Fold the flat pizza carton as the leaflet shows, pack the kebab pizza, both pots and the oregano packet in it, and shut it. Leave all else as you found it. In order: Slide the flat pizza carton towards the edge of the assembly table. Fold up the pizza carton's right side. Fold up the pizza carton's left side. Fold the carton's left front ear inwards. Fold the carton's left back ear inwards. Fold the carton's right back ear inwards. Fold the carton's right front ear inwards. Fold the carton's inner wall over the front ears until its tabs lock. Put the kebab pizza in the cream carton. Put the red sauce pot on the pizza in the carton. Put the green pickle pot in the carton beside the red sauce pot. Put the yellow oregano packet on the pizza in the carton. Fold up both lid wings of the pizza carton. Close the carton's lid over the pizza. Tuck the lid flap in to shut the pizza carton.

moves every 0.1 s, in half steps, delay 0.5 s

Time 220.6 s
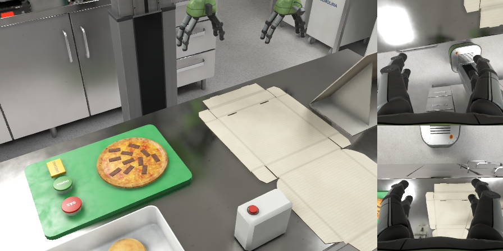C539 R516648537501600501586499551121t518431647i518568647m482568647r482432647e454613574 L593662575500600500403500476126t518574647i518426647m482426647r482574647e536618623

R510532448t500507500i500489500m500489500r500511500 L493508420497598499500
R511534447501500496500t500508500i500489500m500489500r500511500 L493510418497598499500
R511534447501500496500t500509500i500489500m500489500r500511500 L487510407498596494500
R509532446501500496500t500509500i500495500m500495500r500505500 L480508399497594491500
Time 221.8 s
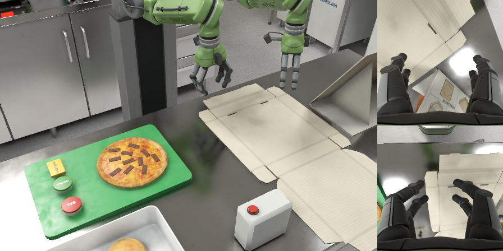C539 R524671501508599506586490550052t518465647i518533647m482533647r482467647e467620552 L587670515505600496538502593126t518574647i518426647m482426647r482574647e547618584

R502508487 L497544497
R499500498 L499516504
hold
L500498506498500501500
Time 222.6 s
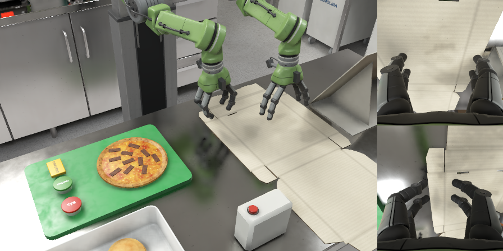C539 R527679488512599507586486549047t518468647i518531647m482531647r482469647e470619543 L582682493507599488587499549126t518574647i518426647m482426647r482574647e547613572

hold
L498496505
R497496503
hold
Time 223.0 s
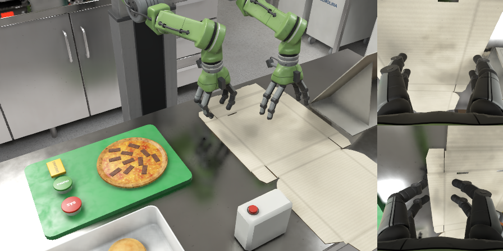C539 R527679488512599507586486549047t518468647i518531647m482531647r482469647e470619543 L582682493507599488587500549126t518574647i518426647m482426647r482574647e548613572

R499498503
hold
L501508502503500501500
L502530506505498502500
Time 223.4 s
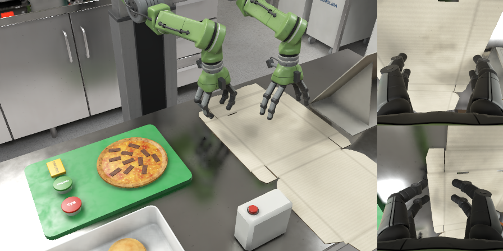C539 R527679488512599507586486549047t518468647i518531647m482531647r482469647e470619543 L582682493507599488587500549126t518574647i518426647m482426647r482574647e548613573

L503542508505498502500
L500542506
L501534504
L499528504
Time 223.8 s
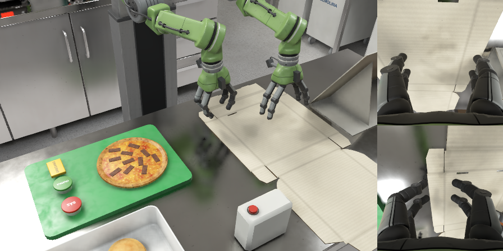C539 R527679488512599507586486549047t518468647i518531647m482531647r482469647e470619543 L582683493506599488587500549126t518574647i518426647m482426647r482574647e548612572

L498518505
hold
R488502515 L486512522508500504500
R470506536501500497500 L468512547516500509500
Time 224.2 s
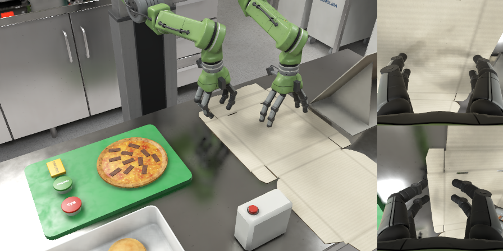C539 R527679488512599507586486549047t518468647i518531647m482531647r482469647e470619543 L583692494505599491587500550126t518574647i518426647m482426647r482574647e550609569

R454510556 L452514570518500509500t501498501i500502501e474568547
R446508565501500497500 L444512583510500505500t501497501e462598573
R447508567 L443510587t501496501i500504501e459596582
R449510566501500497500 L443510587503502501500i500504502
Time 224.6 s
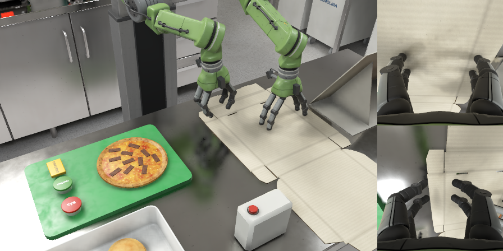C539 R527679488512599507586486549047t518468647i518531647m482531647r482469647e470619543 L583693494505599491586500550126t518575646i518425646m482426647r482574647e550607567

R450510562 L448510582t501497502i500504502m500502501
R451510559502500499500 L449510579r500498501
R451512559502500499500 L448510577
R450512562504500499500 L447512580
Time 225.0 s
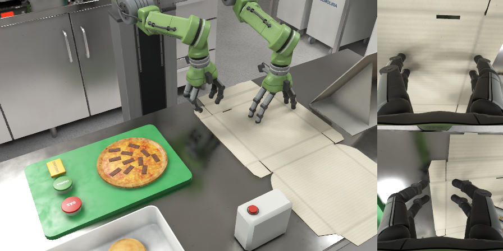C539 R518681499514599507586484549047t518468647i518531647m482531647r482469647e462625553 L574693506501600499586500551126t518575646i518424646m482425646r482575646e546618576

R451510561 L449512579i500504502
R455508558502500499500 L451510578m500502501
R463506547 L458510568
R474506534502500499500 L465512552t500497500i500504501
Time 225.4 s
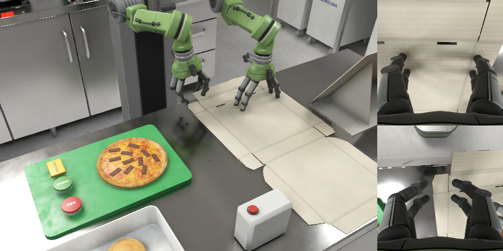C539 R506683514516598508585483549047t518468647i518531647m482531647r482469647e448631570 L563693523501600499587500550126t518575647i518425646m482425646r482574647e535635596

R484504520 L478512535i500504501
Lt500496501
Lt501496501i500505501
L497510510
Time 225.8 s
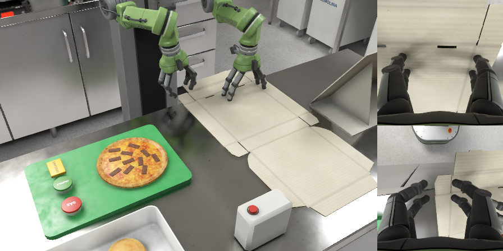C539 R497685525517598509585481549047t518468647i518531647m482531647r482469647e441633579 L554693536501600499587500550126t518575647i518425647m482425647r482574647e531639608

R501500502
L501494504m500503501
L508468493t500497502i500504502
L521458469
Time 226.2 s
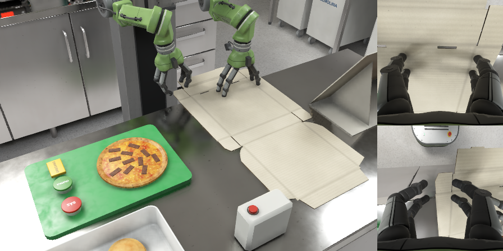C539 R494686528517598509585481548047t518468647i518531647m482531647r482469647e437633583 L551693540501600499587500550126t518574646i518425646m482425647r482574647e528640614

L537472443500498500500t500502500i500498500m500499500
L543498434t500503499i500497499m500498499r500501500
L538516445i500497499
L524526464
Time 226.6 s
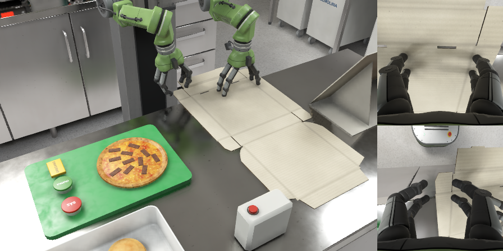C539 R494686528517598510585481549047t518468647i518531647m482531647r482469647e437633583 L551691540500600500587500550126t519571647i518429647m482427647r482574647e528640613

L510536486
L500532500
L498516505r500499500
L488516521t499500500
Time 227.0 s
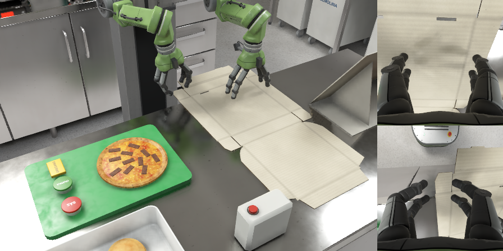C539 R494686528517598510585481549047t518468647i518531647m482531647r482469647e437633583 L559690528500600501586500551126t519574647i518427647m482426647r482574647e534635600

L473516543
L460516562t500499500r500498500
L457516570503502501500
L462514566m500501501
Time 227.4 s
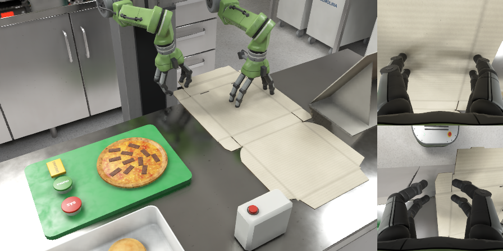C539 R494686529517598509585481549047t518468647i518531647m482532647r482469647e437633584 L561693525500600500586500551126t519574647i518426646m482426646r482575647e535635598

L468514554i500501501
L477514538t501499501m500502501r500498501
Li500502501
hold
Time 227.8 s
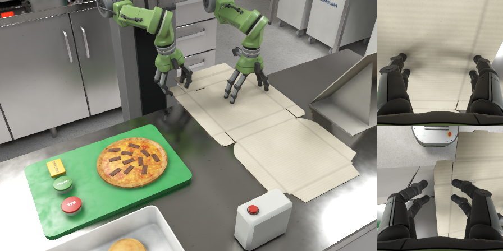C539 R494686528517598510585481548047t518468647i518531647m482531647r482469647e437633583 L555693534501600499586500550126t518575646i518425646m482425646r482575646e531638608

Lm500502501
Lt501498501m500503501
R498512501504500494500
R496532499512502485500 Lr500498502
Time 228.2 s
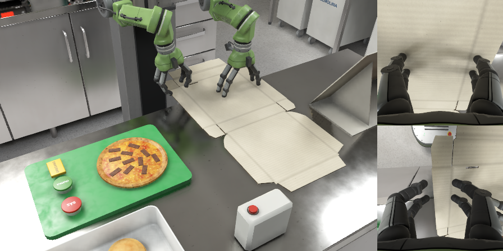C539 R494686528517598510585481549047t518468647i518531647m482531647r482469647e437633583 L551693540501600499587500550126t518574646i518425647m482425646r482574646e528640614

R493544498518502479500 Lt502498501i500502501
R495542498519502481500 Lr500497501
R503530503514502487500 Lr500497501
R518512511506500494500 Lt501498500m500503501
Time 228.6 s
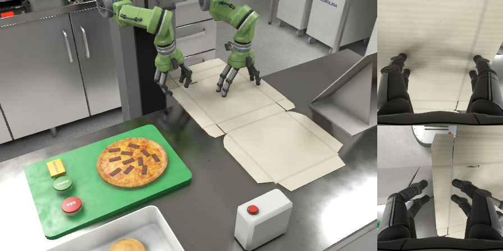C539 R494687528518598511585479548047t518468647i518532647m482532647r482469647e437633583 L551693540500600500587500550126t518574647i518425647m482425646r482574646e528640614

R527502518501500497500
R532498519499500498500
R526498519495500504500 Li500503501
R515494512486500513500 Lm500504502r500497501
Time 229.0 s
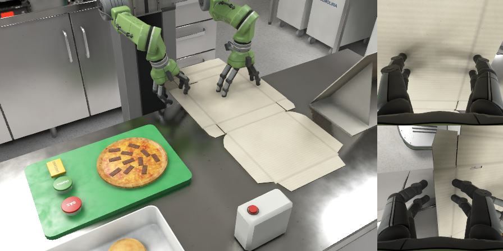C539 R494694528530593521582464544047t518468647i518532647m482532647r482468647e438635582 L551693540501600500587500550126t519574647i518425647m482425646r482574647e528640614

R510490509480500522500
R510488509479500524500t500506499i500493498m500493498r500508498 Lr500496501
R512486511479500526500t500513498i500483496m500483496r500518496
R514486510482500527500t500520495i500475492m500475492r500527491
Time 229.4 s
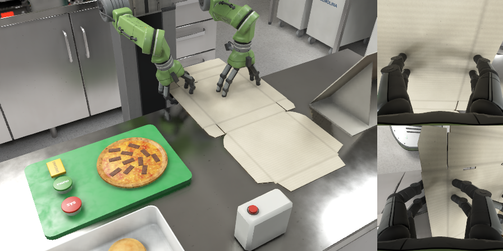C539 R499696531530593522582463544052t518464647i518532647m482532647r482468647e438636582 L551693540500600499587500550126t519574646i518426647m482425646r482575647e528640614

R518482509484500527500t500519495i500482495 Lt500497502r500495502
R524476509484500527500t500513497i500492498m500491498r500517496
R527474512488500521500t500506500i500501502m500501503r500506501 Lt499496502m500501500
R532472514t500501501i500506503m500507504r500502501 Li500498499m500500499
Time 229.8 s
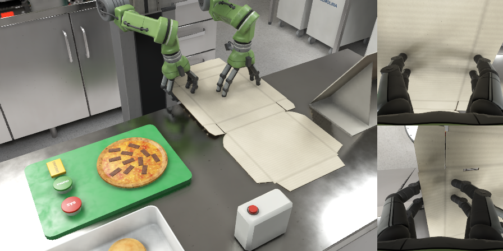C539 R500694532517598510586480548049t518463647i518528646m482529646r482469647e438636583 L551693540500600499587500549126t519575646i518426647m482426647r482575646e528640614

R533476516501498497500t500499502i500507504m500508504r500502500
R533478516505498490500t500498501i500507503m500507503r500503499 Li500498499m500499500
R533482516509500482500t500498500i500506502m500506502r500505498 L496516506i500497499
R533488516512500479500i500505501m500505501r500507498
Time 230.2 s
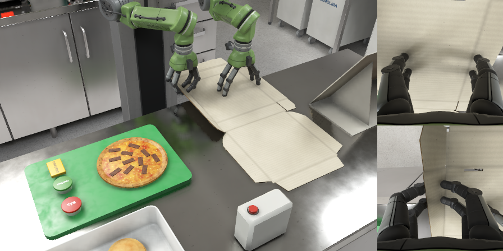C539 R502691534497600498587504548016t518477644i518509641m482508641r482481645e443633580 L551693541500600499587501549126t519575647i518429648m482428648r482574646e528640614

R533496516513500476500t500501500 Lr500496502
R531504515513500476500i500503501m500503501r500510498 Lt500496501m500499500
R523506511510500480500r500510498 Li500497500
hold
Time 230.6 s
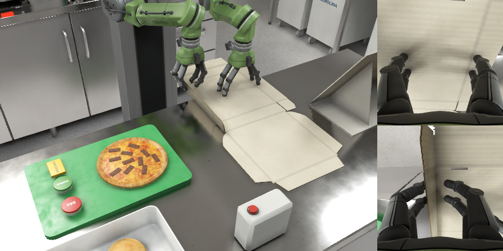C539 R507688537500600500587500549028t518472647i518516645m482516645r482472648e444633579 L551693541500600500587500550126t519574647i518428647m482427647r482574646e528640614

R503498501500498500500i500501500m500501500
R492490494495498510500i500501500r500512498e506486498 Le499504503
R482484489491498518500m500501500 Li500500499m500499499
R476478487489500518500i500501500
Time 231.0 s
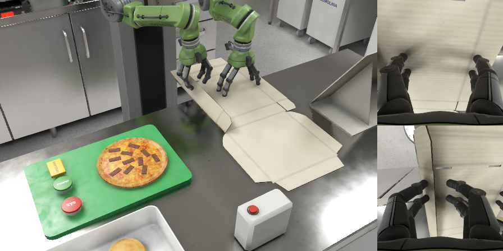C539 R513687540516598509586482547036t518469647i518521646m482521646r482467648e443635580 L551693541500600499587500550126t518574647i518426646m482427647r482574647e528640614

R476468487491500518500 L496502506t500493500i500507500m500505500r500494500
R482454491493500515500 L494478506t500488500i500512501m500511500r500489500
R490456495495500510500t500497500i500509500m500509500r500495500 L493460515499500503500t500489500i500514501m500513501r500489500
Rt500496500i500510500m500510500r500492500 L491456529494500508500t500492500i500512500m500511500r500490499
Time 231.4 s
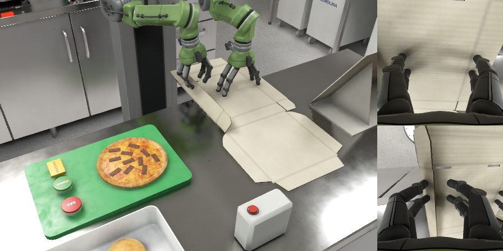C539 R512686539513599507587485548036t518470647i518522646m482522646r482470647e442634580 L551693541500600499587500550126t519574647i518425647m482426647r482574647e528640614

R508492499t500498500i500507500r500493500 L485468548492500513500t500494500i500511500m500511500r500490500
R531498491t500494500i500508500m500509500r500492500 L481484555491500516500t500496500i500511500m500511500r500489500
R549498483t500489500i500512500m500512500r500488500 L482496557491500518500t500495500i500511500m500511500r500489500
R556500478t500484500i500516500m500516500r500484500 L484500552493502517500t500493500i500511500m500511500r500489500
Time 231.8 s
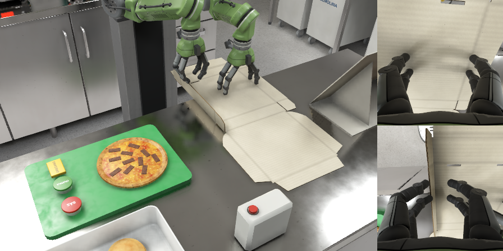C539 R508678536501600500587499548037t518471647i518524646m482524646r482475646e444629579 L550689542500600500587500550110t519562647i518436647m482437647r482563647e528639615

R556500478t500483500i500518500m500517500r500483500 L488502538496502512500t500492500i500511500m500511500r500489500
R552500480t500483500i500518500m500518500r500482500 L494502519498500505500t500492500i500511500m500511500r500489500
R551500482t500484500i500518500m500518500r500482500 Lt500492500i500511500m500511500r500489500
R551500482t500482500i500518500m500518500r500482500 Lt500491500i500505500m500505500r500495500
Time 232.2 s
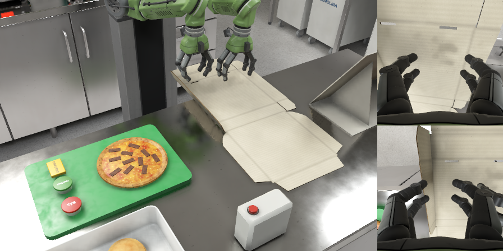C539 R512677535500600500587500548052t518466647i518534647m482534646r482466647e447629577 L547685551491599494586511549092t519556647i518448647m482448647r482552647e526640623

R542514486i500515500m500515500r500485500 Lt500491500i500505500m500505500r500495500
R526538491t500493500 Lt500490500
R512556498t500495500 Lt500488498i500520495m500520495r500480495
R502562499t500498500 Lt500498500i500501500m500501500r500499500
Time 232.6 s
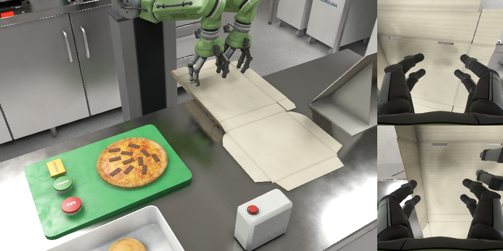C539 R525677530500600501588500548102t518441647i518559647m482559647r482441647e460627569 L545685557484598490585519549066t519545647i518463647m482463647r482537647e523640631

R498558501 Lt500500501
R496548501 Lt500502501
R498530501 Li500496500
Lr500501500
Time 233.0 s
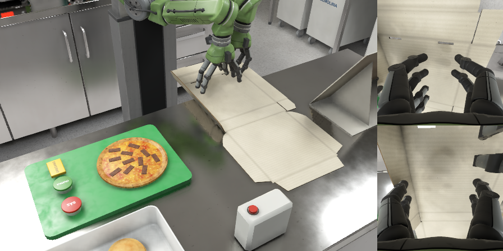C539 R532684527500600501588500548126t519427647i518574647m482574647r482426647e466628567 L545685557484598491585519549044t518532647i518472646m482472646r482528646e523640631

R485512494r500501500
R465512485500498500500
R449512475
R441512470i500499500m500499500
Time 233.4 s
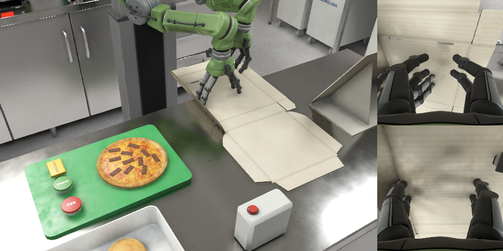C539 R532693527500600500588500548126t519425647i518574647m482574647r482425647e466631567 L545685557484598491585519549048t518532647i518469647m482469647r482532647e523640631

R437512471t500499499 L496498499
R437512471i500498500m500498500
R443512475
R452510478i500497501m500497501
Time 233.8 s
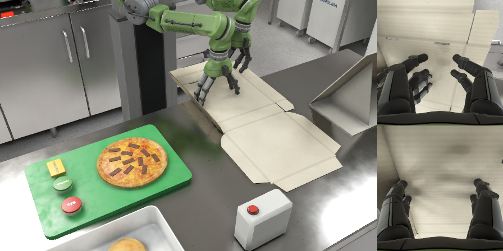C539 R529693525500600500587500549126t519427647i518575646m482575646r482427647e465631567 L545685557484598491585519549048t518532647i518468646m482468647r482532647e523640631

R464510487
R479510495
Ri500497502
Rm500497502
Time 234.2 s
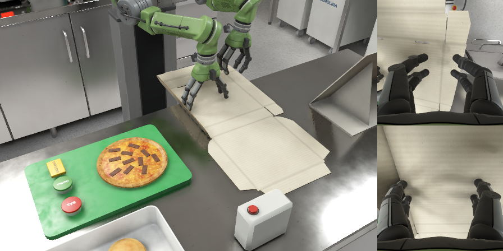C539 R518694519500600499587500549126t519426646i518575646m482575646r482426647e459632567 L545685557484598491585519549048t518532647i518468646m482468647r482532647e523640631

Ri500496502
Rt500499501m500496502
hold
Ri500496501 L497500499
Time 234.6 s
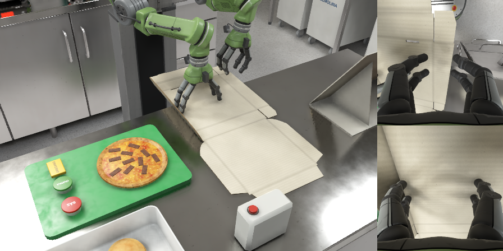C539 R514694516500600499587500549126t519426646i518575646m482575646r482426647e456633567 L545685557484598491585519549048t518532647i518468646m482468647r482532647e523640631

L497502497
Ri500496501m500496501
Rt499500499
Ri500496502
L500500500
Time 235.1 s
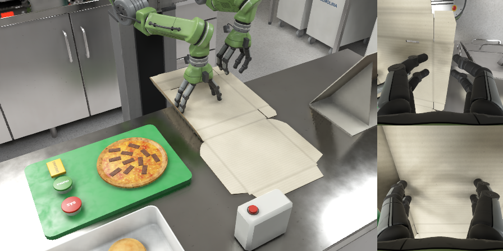C539 R514693516500600499587500549126t519426647i518575646m482575646r482426647e456633567 L545685557484598491585519549048t518532647i518468646m482468647r482532647e523640631

Rm500496502 L508512504498502507500
Ri500495502r500499500 L515526506494502515500
Rm500496502 L517534505494502519500
Rt501500500 L511534502495502521500
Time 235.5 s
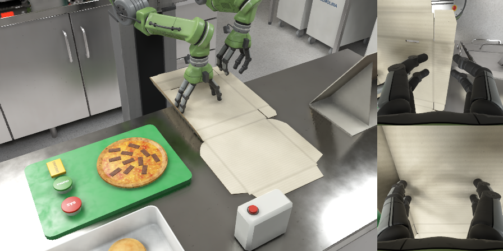C539 R514694516500600500587500549126t518426647i518574646m482574646r482426647e456633567 L545686557484598491585519549048t518532647i518468646m482468647r482532647e523640631

L506530500496500518500
Ri500495502 L500522500496500514500
L487512494498500507500
L473504488499500504500e498508501
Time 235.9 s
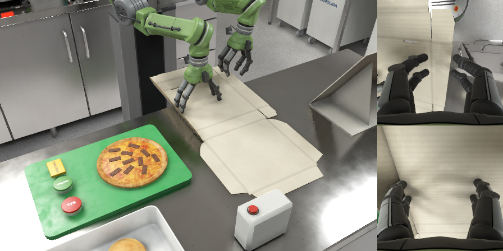C539 R514693516500600500587500549126t518426646i518575646m482574646r482426647e456633567 L547688558478597489585524547048t518532647i518468646m482468647r482532647e524641631

Rt500500501e498498501 L467500484
Ri500495502 L467498484499500498500
L476494487502500487500
Rt499502500m500497501r500501500 L483492493507500477500t500496499e492506507
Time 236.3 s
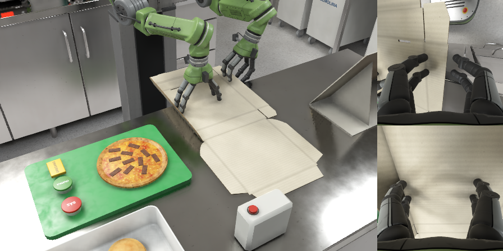C539 R514693516501600500587500549126t519426646i518574647m482574647r482426647e455633568 L548695558465593486581537546048t518532647i518468646m482468647r482532647e526642629

Rr500502500 L488488496508500470500t500494499e491504505
Rt500503501i500497501 L488488496510500469500t500492498e494502502
Ri500498501m500499500r500503501 L487486492512500468500t500491498r500499499
Rt500504502 L484484491513500470500t500491499
